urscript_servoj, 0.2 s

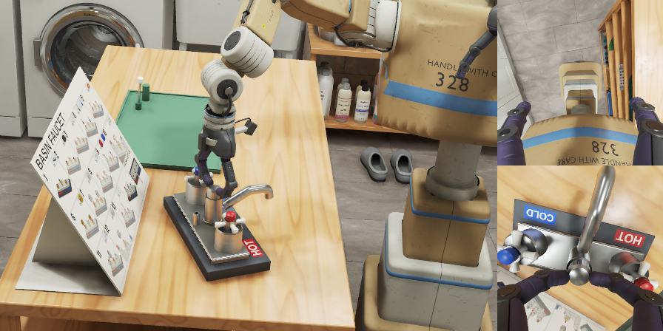R joints -50 139 17 73 -53 39 75, 426 -525 970, 0 0 -100, 75 67 0, 22, tips 0 -20 130, 0 18 130. L joints 166 -12 -124 82 -29 78 -61, 284 -8 1226, 0 0 -100, 0 -100 0, 126, tips 0 75 146, 0 -74 147. Torso joints 504. Base. Camera 1813 -330 1810, -87 -8 -48, -14 99 8
servoj([-0.8767, 2.4242, 0.2927, 1.2747, -0.9249, 0.6821, 1.3049]) # right
rq_move(211) # right
set_thumb([0.000, -0.020, 0.130]) # right
set_index([0.000, 0.018, 0.130]) # right
servoj([2.9043, -0.2127, -2.1599, 1.4335, -0.5044, 1.3650, -1.0722]) # left
rq_move(0) # left
set_thumb([0.000, 0.075, 0.146]) # left
set_index([0.000, -0.074, 0.147]) # left
set_torso([0.504])
set_base([0.000, 0.000, 0.0000])

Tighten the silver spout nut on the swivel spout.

servoj([-0.8779, 2.4242, 0.2902, 1.2748, -0.9217, 0.6832, 1.2975]) # right
rq_move(198) # right
set_thumb([0.000, -0.025, 0.130]) # right
set_index([0.000, 0.022, 0.130]) # right
servoj([2.9044, -0.2134, -2.1599, 1.4327, -0.5044, 1.3655, -1.0721]) # left
set_base([0.000, 0.000, -0.0001])
